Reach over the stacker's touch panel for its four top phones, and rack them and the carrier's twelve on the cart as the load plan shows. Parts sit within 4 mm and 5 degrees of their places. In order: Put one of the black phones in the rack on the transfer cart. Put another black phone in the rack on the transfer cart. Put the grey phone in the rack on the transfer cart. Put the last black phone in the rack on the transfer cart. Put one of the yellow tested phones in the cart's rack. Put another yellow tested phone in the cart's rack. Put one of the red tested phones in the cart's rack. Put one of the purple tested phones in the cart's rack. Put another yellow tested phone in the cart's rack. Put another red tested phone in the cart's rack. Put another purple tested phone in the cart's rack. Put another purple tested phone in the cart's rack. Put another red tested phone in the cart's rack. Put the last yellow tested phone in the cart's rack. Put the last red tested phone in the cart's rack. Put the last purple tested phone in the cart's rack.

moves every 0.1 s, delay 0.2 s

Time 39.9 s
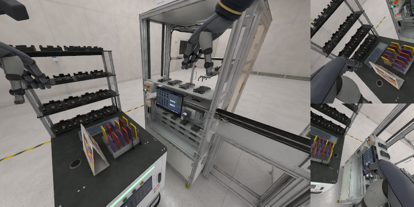C528 R532512338500600500467500594096t515488623i521606624m504606625r487607622l472604602e600495271 L413525322500600500533500406096t515512623i521394624m504394625r487393622l472396602e380533258 E480528

hold
Lm500502500
Li498500500m500519499r500511501l500502501
Li496500500m500544485r500542494l502524507
Li495500500m501555462r502564467l506554496
Lm502542456r503552448l507562468
Li498500500m502518468r502525456l504538454
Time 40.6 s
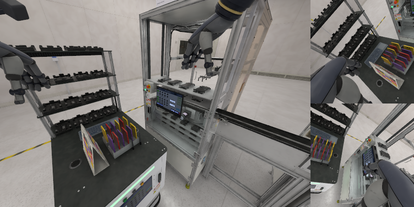C528 R532512338500600500467500594096t515488623i521606624m504606625r487607622l472604602e600495271 L413525322500600500533500406086t515512623i518395624m504427618r487422620l473410608e380533258 E480528

Lr501504479l502512463
Lm501501494r500500495l500500484
Lm500501496r500499495l501500494
Rm500498500
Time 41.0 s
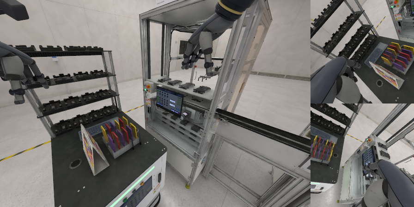C528 R532512338500600500467500594096t515488623i521606624m504606625r487607622l472604602e600495271 L413525322500600500533500406072t515512623i516395624m506456578r490461571l478461563e380533258 E480528

Ri498500500m500481499r500489501l500498501 Lm500500498r500500498
Ri496500500m500456485r500458494l502476507 Lr500500499
Ri495500500m502444462r502436467l506446496
Rm502458456r503448447l507438468
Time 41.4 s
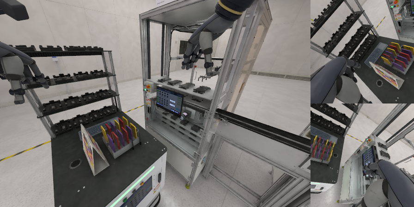C528 R532512338500600500467500594096t515488623i520606624m504595625r487600622l472603603e600495271 L413525322500600500533500406072t515512623i516395624m506457574r490460567l479461559e380533258 E480528

Ri498500500m502482468r502476456l504462454
Rl502488463
Rm500499494l500500484
Rm500500496r500501495l501500494
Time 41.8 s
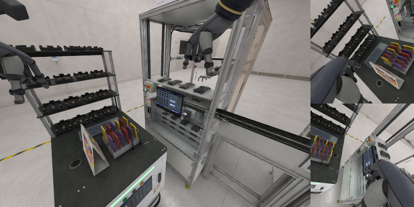C528 R532512338500600500467500594071t515488623i516604624m506544580r490539572l478538570e600495271 L413525322500600500533500406072t515512623i516395624m506457574r490460567l479461559e380533258 E480528

R500498500r500501496l501500498 L500498500
R500494500m500500498e500494500 L500494500e500494500
R500488500e500488500 L500488500e500488500
R500483499e500482500 L500482499e500483500
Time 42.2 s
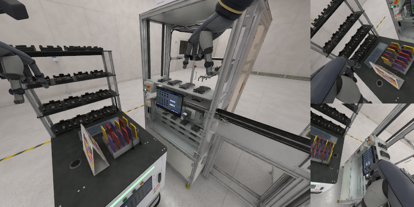C528 R532511338500600500467500594072t515488623i516605624m506544575r490540567l479539560e600495271 L413524322500600500533500406072t515512623i516395624m506457574r490460567l479461559e380533258 E480528

R500478499e499479500 L500478499e501479500
R500473499e498477500 L500473500e502475501
R500475500e499478500 L500475500e501476501
R500479500e500479500 L501479500e500479500
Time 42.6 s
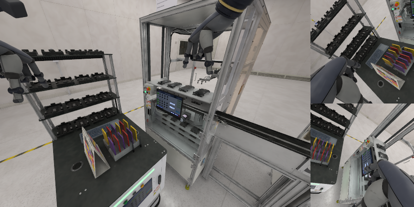C528 R532510338500600500467500594072t515488623i516605624m506544574r490540567l479539560e600496271 L412524322500600500533500406072t515512623i516395624m506457574r490460567l479461559e380533259 E480528

R500480500e500480500 L500481500e499480500
R500479500e500480500 L500480500e500480500
R500480500e500480500 L500480500e500480500
R500480500e500480500 L500479500e500480500
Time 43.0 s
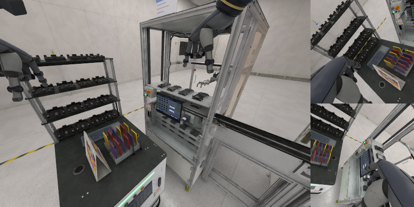C528 R532510338500600500467500594072t515488623i516605624m506544574r490540567l479539560e600496271 L413523322500600500533500406072t515512623i516395624m506457574r490460567l479461559e381533259 E480528

R500480500e501480500 L500480500e500480500
R500480500e500479500 L500480500e500480500
R500480500e500479500 L500480500e500480500
R500479500e500479500 L500480499e500480500
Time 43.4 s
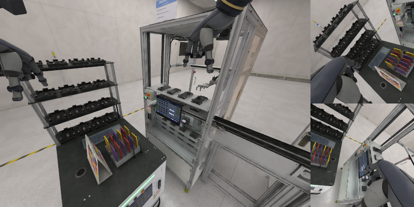C528 R532510338500600500467500594072t515488623i516605624m506544574r490540567l479539560e600496271 L413523322500600500533500406072t515512623i516395624m506457574r490460567l479461559e381533259 E480528

R500479500e500479500 L500479499e500479500
R500479500e500479500 L500479500e500479500
R500479499e501479500 L500479500e500479500
R500479499e501479500 L500479500e500479500
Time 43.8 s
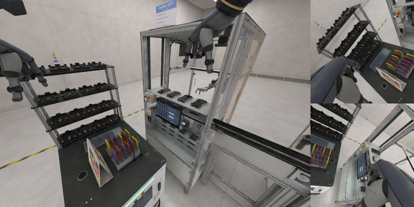C528 R532510338500600500467500594072t515488623i516605624m506544574r490540567l479539560e600496271 L413523322500600500533500406072t515512623i516395624m506457574r490460567l479461559e381533259 E480528

R500481500e501480500 L500481500e499480499
R500485500e502482500 L500485500e498483499
R500492500e502488500 L500491500e498490499
L500497500
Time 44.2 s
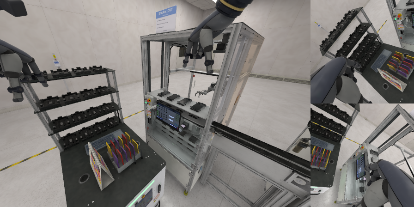C528 R532510338500600500467500594072t515488623i516605624m506544574r490540567l479539560e600496271 L413524322500600500533500406072t515512623i516395624m506457574r490460567l479461559e380533259 E480528

hold
hold
hold
hold
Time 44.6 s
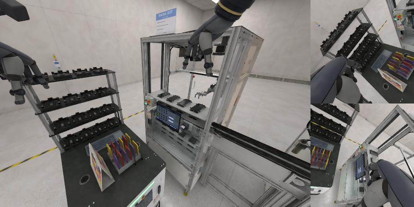C528 R532512338500600500467500594072t515488623i516605624m506544574r490540567l479539560e600495271 L413525322500600500533500406072t515512623i516395624m506457574r490460567l479461559e380533258 E480528

R505514506504498503500 L496506513504503500500e495502494
R509530513508495506500 L492515528508506499500e490507489
R512542517510492509500 L490521539511509499500e489517492
R512547519511491510500 L489524546513510499500e491525498
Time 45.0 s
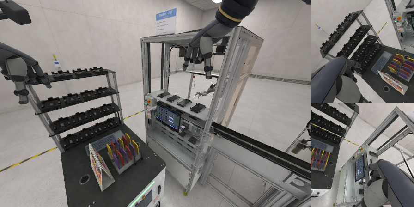C527 R533516340497600504465495593072t515488623i516605624m506544574r490540567l479539560e603497272 L411527326500600504531503405072t515512623i516395624m506457574r490460567l479461559e380533258 E480528

R510551518512490510500 L488526549514510499500e493529501
R507551516512489510500 L486526549515510499500e494530501
R504549511512488509500 L485525546515510498500
R502547507512488508500 L486525544514510498500
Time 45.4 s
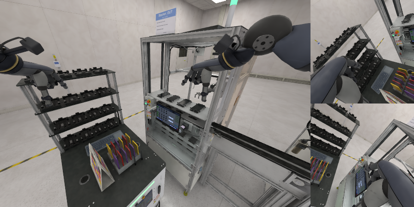C528 R537536347482596519454474585072t515488623i516605624m506544574r490540567l479539560e619519276 L407537345504598521517520404072t515512623i516394624m506457574r490460567l479461559e375542256 E480528

R499544504512488506500 L487525543514510499500
R498542503511488505500e493599512 L487524542513509499500
R497543502511488505500e485590499 L483526539514507501500
R496545499512488505500e481583486 L477531533515504505500
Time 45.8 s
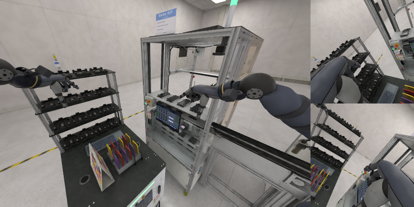C528 R537555351467589531444455569072t515488623i516605624m506544574r490540567l479539560e627559284 L401547365510592539504539408072t515512623i516394624m506457574r490460567l479461559e375554259 E480528

R493544494513487504500e479572478 L471536524516501508500
R491543491513487503500e478560473 L467537517517498510500
R488541489514487502500 L465537514516496512500
R486540488514487502500 L466537514516495512500
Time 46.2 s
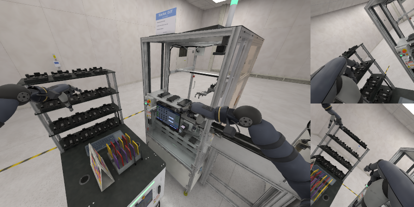C528 R534574350454580539436440549072t515488623i516605624m506544574r490540567l479539560e619595279 L391560378505582557495557418072t515512623i516394624m506457574r490460567l479461559e376565259 E480528

R486540486514488502500 L466538515516496512500
R485539484515488501500 L466539515515496512500
R482537482515488500500 L468537509514495512500
R480536479515488500500 L471535501512494514500
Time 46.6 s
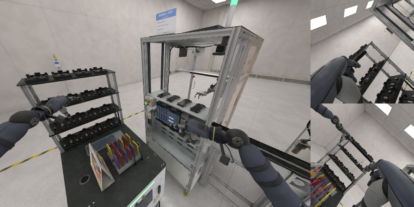C528 R528591345444570545432430523072t515488623i516605624m506544574r490540567l479539560e610614266 L376575385488566574488573433072t515512623i516394624m506457574r490460567l479461559e376577256 E480528

R479535477516489500500 L475533493511493515500
R479534475517490500500 L477532486509491515500
R477532473517490500500 L477532483508490515500
R476531472517491501500 L477532482508490516500
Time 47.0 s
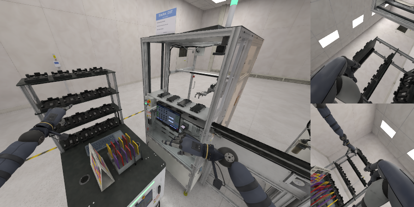C528 R519606336436558551431428495072t515488623i516605624m506544574r490540567l479539560e599626253 L363589385469549582478580444072t515512623i516394624m506457574r490460567l479461559e380590254 E480528

R475530471517491501500 L477532483507491516500
R474530469517492500500 L477532483507491515500
R473529468518492500500 L480530481507490516500
R472528467518492501500e481501475 L485530477506490516500
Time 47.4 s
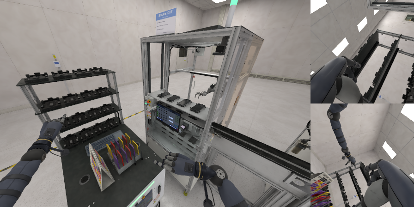C528 R508619324429544555434432468072t515488623i516605624m506544574r490540567l479539560e587632239 L353602378449530581467579449072t515512623i516394624m506457574r490460567l479461559e388606250 E480528

R474524469516493501500e494497482 L488527473504490516500
R479520474513495501500e498497487 L491525471503490516500
R487513483509497501500e497499492 L493525470503489516500
R494505493 L493525469503489516500
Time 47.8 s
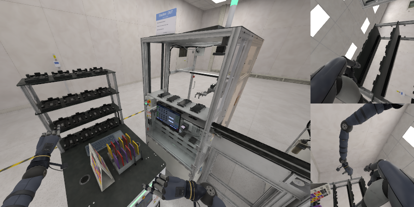C528 R497629311423529556439442446072t515488623i516605624m506544574r490540567l479539560e579632229 L346614367433510574456574449072t515512623i516394624m506457574r490460567l479461559e395616247 E480528

R498501499501499500500 L494524469503489516500
R500500500 L495523469502489516500
L499522469501489516500
L502521467500489516500
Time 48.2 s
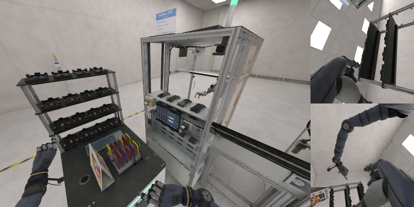C528 R494632308421525556441445442072t515488623i516605624m506544574r490540567l479539560e578632226 L342624353422490562448565445072t515512623i516394624m506457574r490460567l479461559e401623241 E480528

L504518467500488516500
L505516469499488515500
L506512474497488514500
L508507480495488514500
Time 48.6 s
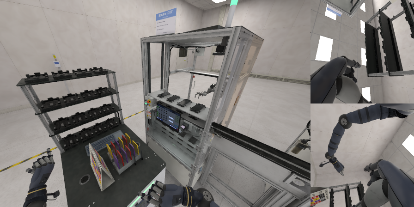C528 R494631308421525556441445441072t515488623i516605624m506544574r490540567l479539560e578632226 L343631339417471548444552435072t515512623i516394624m506457574r490460567l479461559e406628235 E480528

L508493494492489511500
L505475511487491507500
L500460522485494502500
L496453524486498498500
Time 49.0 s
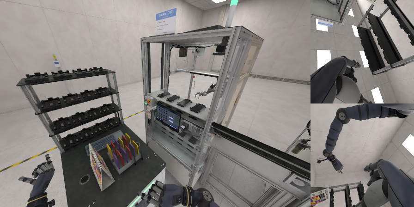C528 R494631308421525556441445441072t515488623i516605624m506544574r490540567l479539560e578632226 L346631333417460538448535422072t515512623i516394624m506457574r490460567l479461559e412633229 E480528

L492448519486500494500
L490445509486500492500
L490443499486500491500
L490443491486500490500
